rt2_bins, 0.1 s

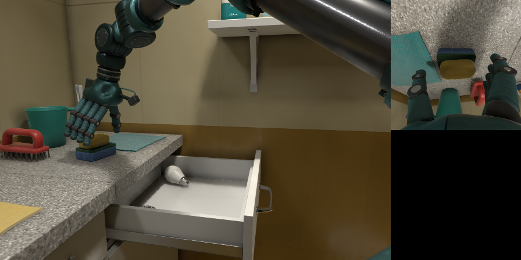R 777 183 894, 20 19 -96, -56 83 4, 126, tips 0 -75 145, 35 75 146, 12 75 147, -12 74 147, -35 73 147. Camera -31 348 1049, 85 -50 -20, -51 -86 -1

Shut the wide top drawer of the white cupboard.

0 117 114 131 134 129 120 0 128 128 128 128 128 128 128 128 128 128 128 128 128 128 128
